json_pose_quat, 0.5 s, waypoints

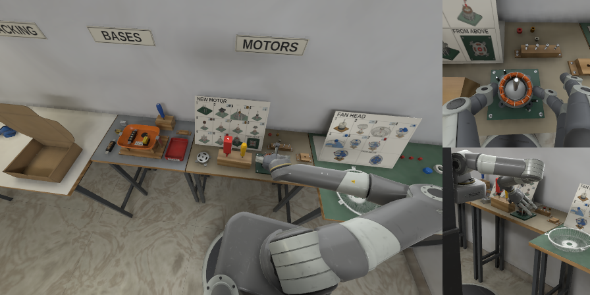R 542 32 68, 62 5 -78, 7 -100 0, 66, tips 0 -47 174, 30 95 176, 0 42 174, -30 94 176. Base. Camera 9 175 909, 54 14 -83, 26 -97 0
{"arm": {"position": [0.542, 0.032, 0.068], "rotation": [0.013, -0.943, -0.030, -0.331], "gripper": 0.066, "thumb": [0.000, -0.047, 0.174], "index": [0.030, 0.095, 0.176], "middle": [0.000, 0.042, 0.174], "ring": [-0.030, 0.094, 0.176]}, "base": [0.000, 0.000, 0.000]}

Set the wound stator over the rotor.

{"arm": {"position": [0.542, 0.032, 0.058], "gripper": 0.051, "thumb": [0.000, -0.032, 0.171], "middle": [0.000, 0.022, 0.170]}}
